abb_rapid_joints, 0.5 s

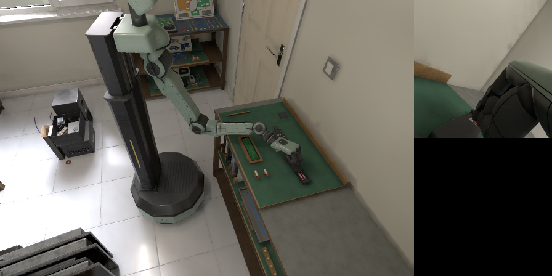R joints 14 23 83 -48 -40 47, 786 -278 74, 48 -45 -76, 55 -52 65, 0, tips 27 52 97, 26 47 145, 8 52 90, -13 49 79. Torso joints 536. Camera 335 -1015 1087, -1 66 -75, 100 3 0
MoveAbsJ [13.7,22.7,83.1,-48.1,-40.5,46.9], vmax, fine, tool0;
g_MoveTo 0.0;
Set_thumb [27.3,52.0,96.8];
Set_index [26.0,47.0,144.5];
Set_middle [8.3,52.4,89.8];
Set_ring [-13.3,48.7,79.5];
Set_torso [535.8];

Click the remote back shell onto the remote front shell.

MoveAbsJ [13.6,23.0,84.3,-46.9,-41.5,45.3], vmax, fine, tool0;
Set_thumb [26.4,50.9,111.3];
Set_index [22.5,68.9,151.8];
Set_middle [7.3,52.9,99.3];
Set_ring [-13.3,48.7,79.4];
